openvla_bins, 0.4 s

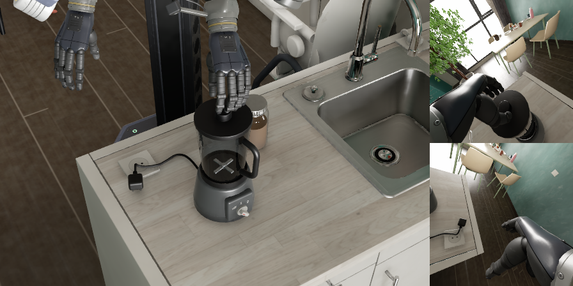R -301 -172 1492, 1 71 70, -26 68 -68, 96, tips 15 -12 123, 21 106 124, 4 106 125, -13 107 122, -28 104 102. L 5 -93 1336, -10 83 55, -29 -56 78, 50, tips 15 -15 124, 21 -80 126, 4 -80 125, -12 -80 122, -28 -83 109. Camera 1196, -1 -71 -70

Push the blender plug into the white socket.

128 127 128 128 128 128 255 128 128 128 128 128 128 128 128 128 128 128 128 128 128 128 96 124 123 123 176 150 141 128 128 128 128 128 128 128 128 128 128 128 128 128 128 128
